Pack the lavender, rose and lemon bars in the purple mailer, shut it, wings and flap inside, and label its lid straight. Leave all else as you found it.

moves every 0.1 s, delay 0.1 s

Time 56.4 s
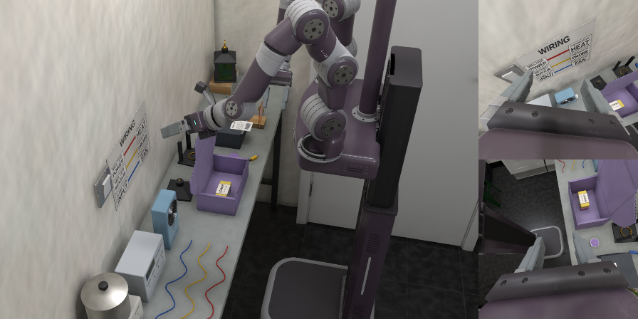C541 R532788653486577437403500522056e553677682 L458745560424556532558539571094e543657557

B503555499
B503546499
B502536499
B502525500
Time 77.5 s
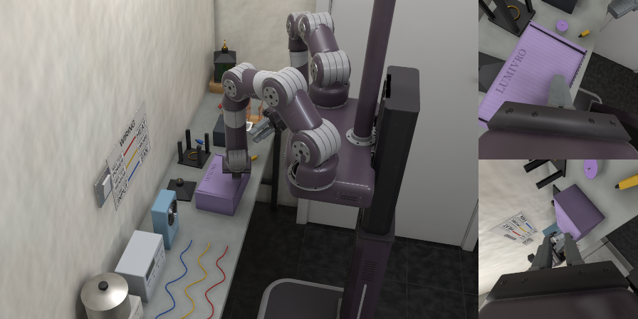C541 R514816651424534445544590496026e556729697 L501830618499582557600500502000e505714581

L494474484
L490476471500500500515
L486480462
L484485459500500500514
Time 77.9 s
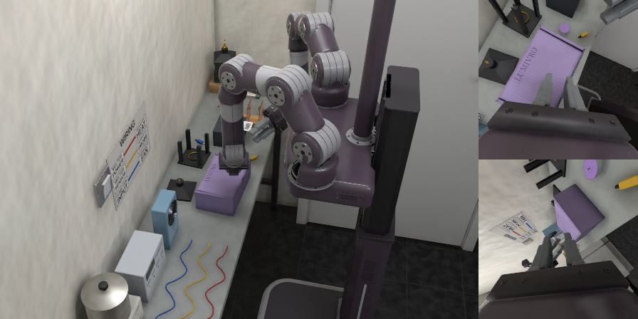C541 R514816651424534445543590496026e556729697 L498819609499582557600500502026e503704574

L484487458
L484487457500499500514
L484487458
L485487459499500500506
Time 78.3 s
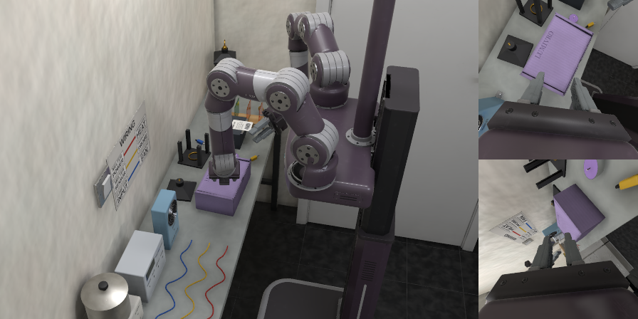C541 R514816651424534445544590496026e556729697 L490813589498581558600500503054e495697553

L488490467
L491493476
L496496487
hold
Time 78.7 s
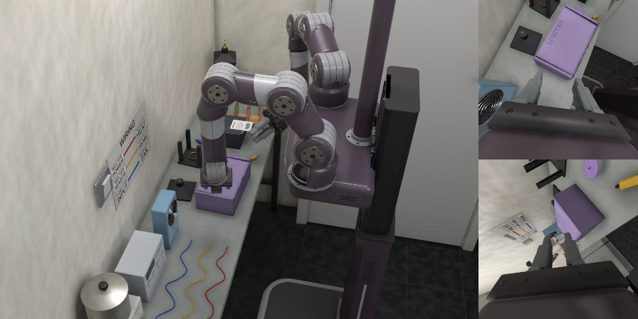C541 R514816651424534445544590496026e556729697 L486810579498582558600500503060e493694544

L501500499
hold
B499500500
B491500500
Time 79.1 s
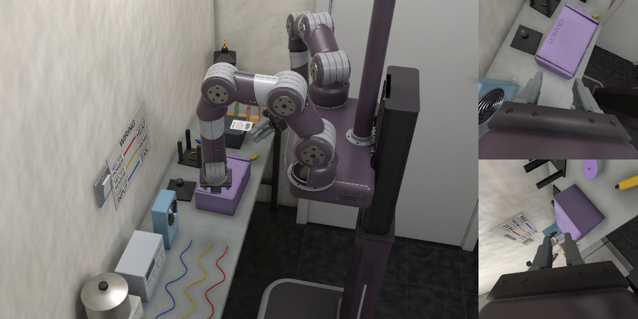C541 R514816651424534445544590496026e556729697 L486810579498582557600500503060e493693544

B478500500
B463500500
B452501500
B446501499
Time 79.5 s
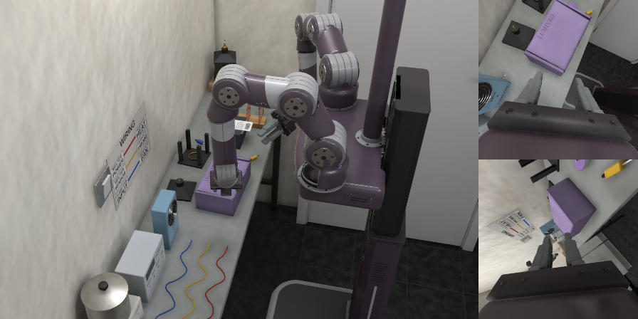C541 R525816648424535445544590496026e565729695 L497810576499582557600500502060e502693542

B447500499
B451500500
B462500500
B475500500
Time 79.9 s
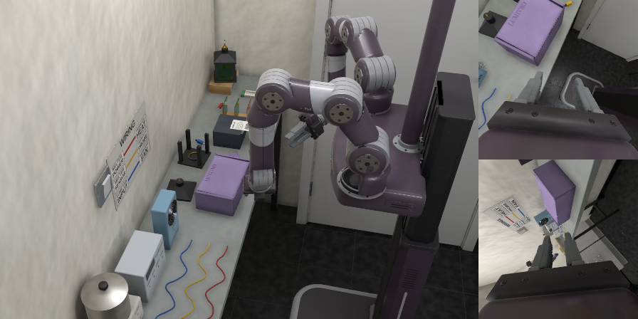C541 R549816643423534445543590496026e587729689 L520809571498582557600501503060e524693536

hold
hold
hold
hold
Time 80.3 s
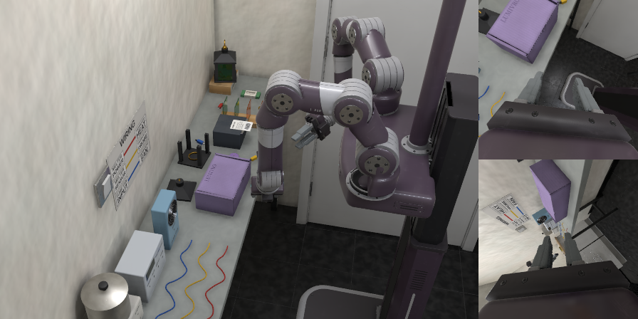C541 R552816642424534445544590496026e593729688 L523810570498582557600500503060e530693535

hold
hold
hold
hold
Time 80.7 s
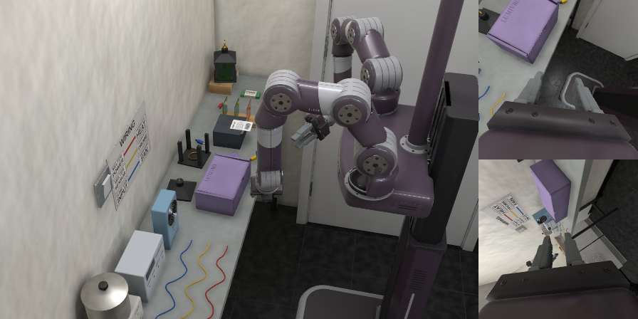C541 R552816642424534445543590496026e593729688 L524810570498582557600500502060e530693535

R499500501
R494501509501502500500
R488503518502505501500
R482505527502507501500
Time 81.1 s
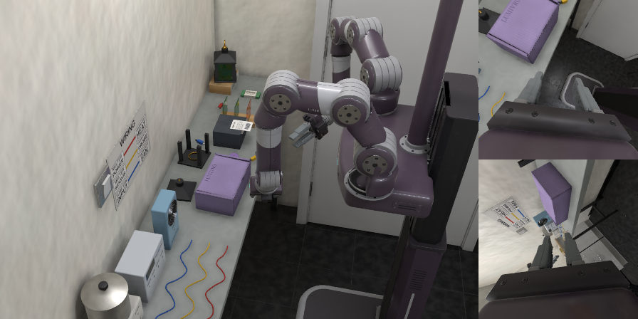C541 R550817645422535447543590495026e593729688 L523810570498582557600500502060e530693535

R477507535503509501503
R475508539503509502500
R475508540503510502500
R474507541504510501500
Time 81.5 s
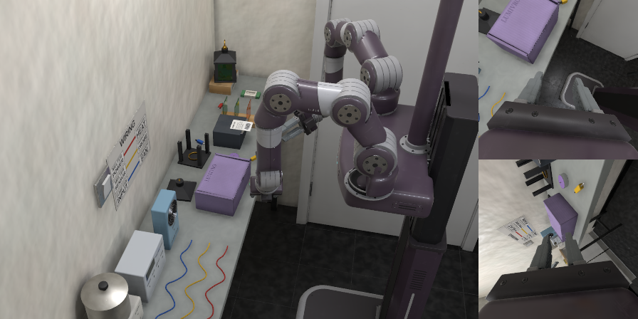C541 R537821663415534460540591493029e587732688 L523810570498582557600500503060e530693535

R475507540504510501500
R476507539503510501500
R476507538503510501500
R481505530503509501500
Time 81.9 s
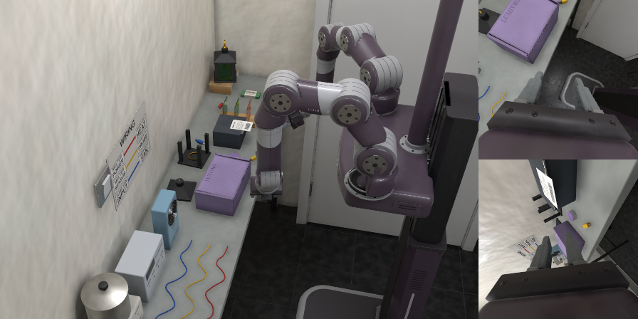C541 R527824679410534472538592492029e584735687 L523810570498582557600500503060e530693535

R488503520503506501500
R494501511
R499500503501502500500
R501499500
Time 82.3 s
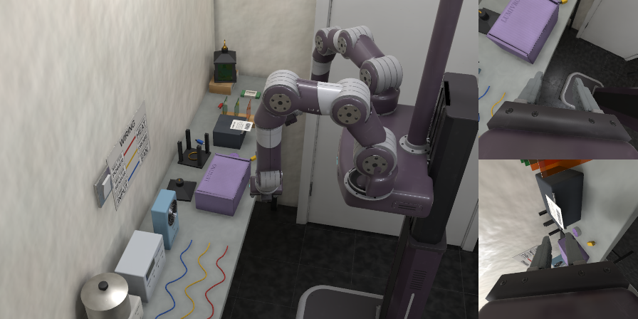C541 R522825687408534479536593492029e581738687 L523810570498582557600500502060e530693535

hold
R499500500
R493507504500499500500
R488513508500498500500
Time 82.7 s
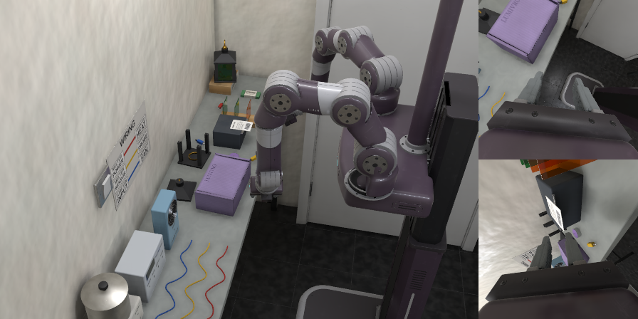C541 R521827688408534479536593492029e581740686 L523810570498582557600500502060e530693535

R486512508
R486508506
R487505504
R488503503
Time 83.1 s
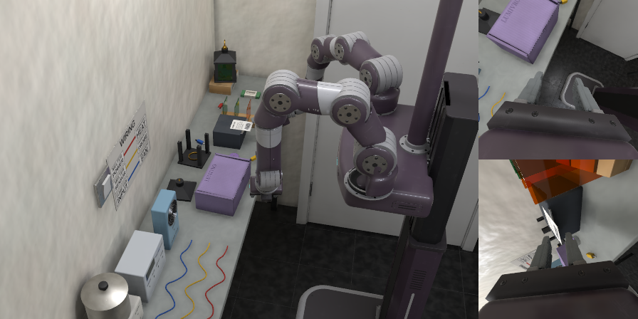C541 R515831691409534478536593492029e578746685 L523810570498582557600500502060e530693535

R493501501
R498499499
R500498499500500500500
R501499499500500500471
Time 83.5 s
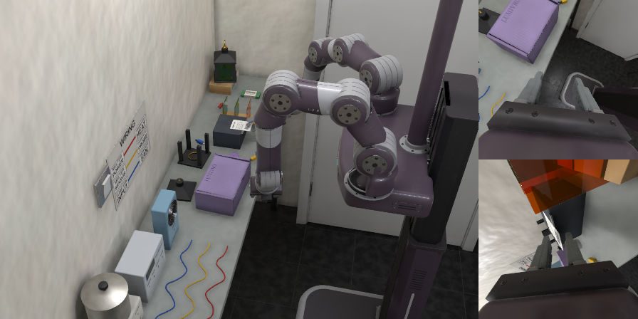C541 R512832692409534478537593492029e576747684 L523810570498582557600500502060e530693535

R501499499
hold
hold
hold
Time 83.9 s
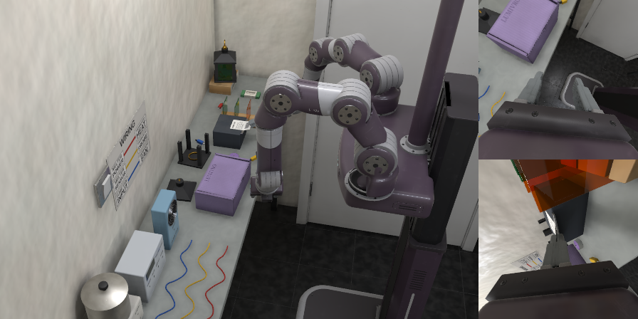C541 R512831692408533478535593492000e576747684 L523810570498582557600500502060e530693535

hold
hold
R505492498499500497500
R508481495499500496500
R508472488498500497500
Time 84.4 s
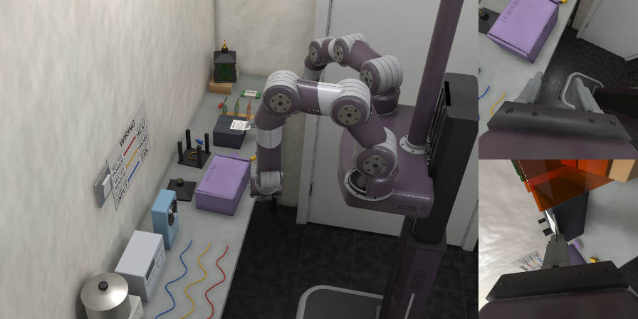C541 R513829691409534478537593492000e577742685 L523810570499582557600500502060e530693535

R503471480496500499500
R495477469493503501500
R488485461490506502500 L499500500
R485489455490507502500 L490501506
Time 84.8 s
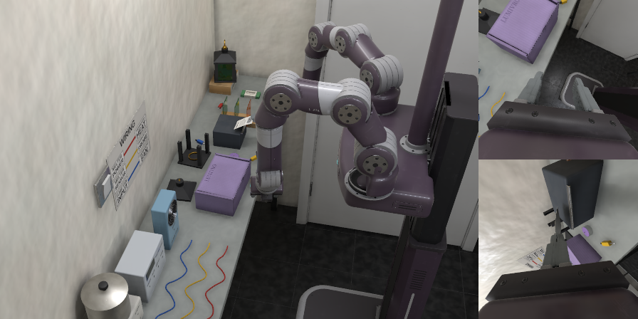C541 R513819683409534479538591485000e574732683 L523810570498582557600500502060e530693535

R485490450492506501500 L481503514501501500500
R485489449495503500500 L472505521
R485489448498502499500 L465506525501501500492
R486491448501501499500 L462506527
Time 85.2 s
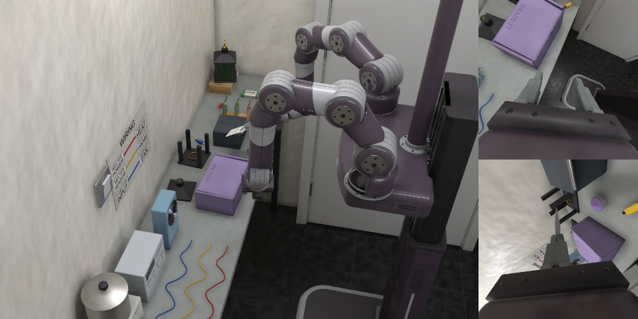C541 R505814660407531483535589471000e558727668 L513812578500582558600500501060e526697541

R487493447503500500500 L461506528501501501475
R489495446505499501500e467499453 L461506528502501501500e493510508
R492499447506498501500 L462506528502501501477e489523514
R497506447507497500500 L462506529e488525514
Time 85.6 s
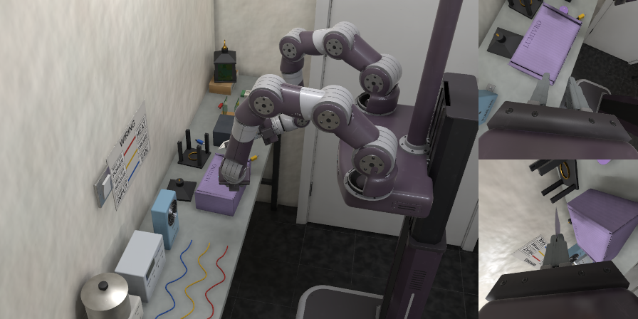C541 R500812636407533485536590476000e544726647 L496815590501581559600499499020e521706548

R501513449508497500500 L463506527501501501489e489526512
R504514459508497500500 L470505522
R505510471506498499500 L479502515501500501500
R504506485 L490500508
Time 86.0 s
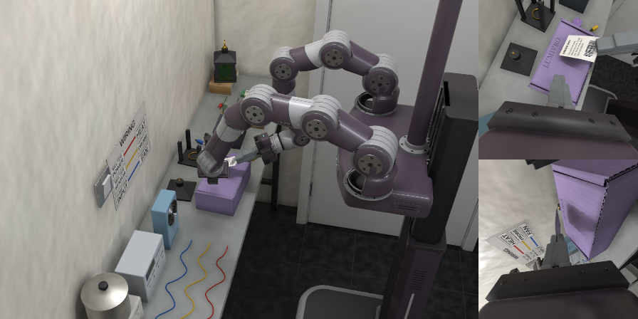C541 R500817616408535485537592488000e539731626 L481819601503580559600499497000e517716552

hold
R501499500
hold
L500499499
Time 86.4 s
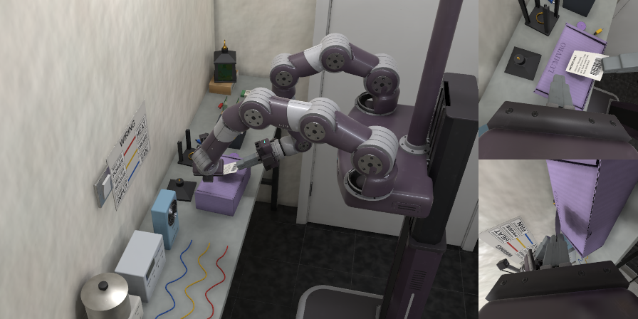C541 R500818614408536485538592489000e538731624 L480819602502580560600500497000e517716552

hold
R497502500 L502500504
R492508500501500502500 L506502514
R490511500 L509504521
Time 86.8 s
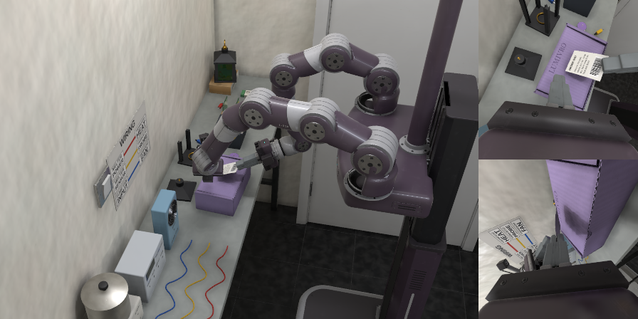C541 R500819614408536485538592489000e538732624 L480819603502580560600500497000e517717553

R492511501 L510506524
R495511501 L510507525501500500500
R498510500 L509510523
R499507500 L507514517
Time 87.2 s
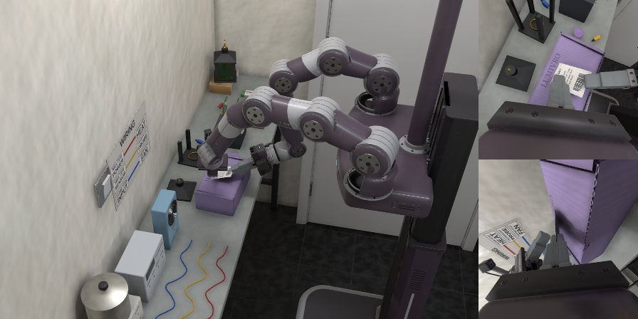C541 R496824614407535485536593489000e538737624 L483822614502580560600500497000e520720559

L505518511
L503517506
R501499499 L502513502
L501507499
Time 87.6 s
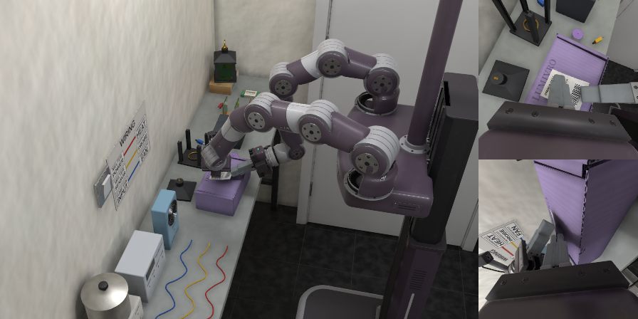C541 R495826615407535486536593489000e538739624 L485829619502580560600500497000e521728563

hold
L501505499
hold
hold
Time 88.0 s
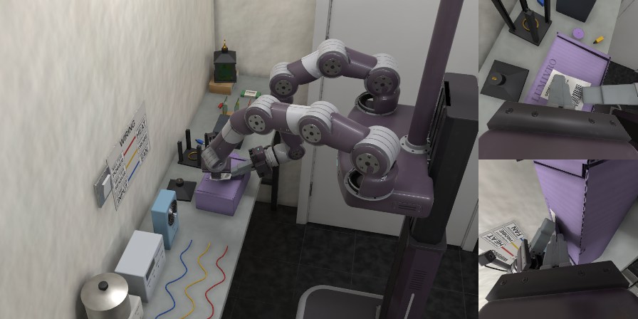C541 R495826615407535486536593489000e538739624 L485830620502579561600500497000e521729563

R502499499500499501516
hold
hold
hold
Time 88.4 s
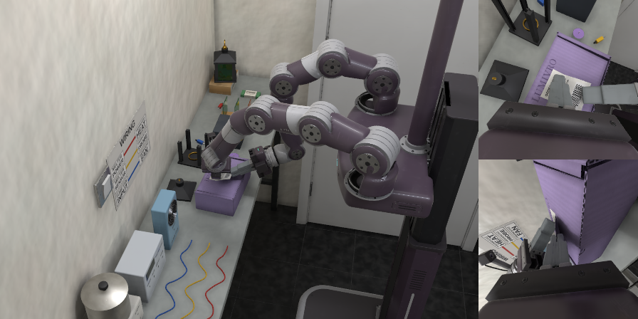C541 R495827615407534485536593489000e538740624 L485830620502579561600500497000e521729563

hold
hold
hold
hold
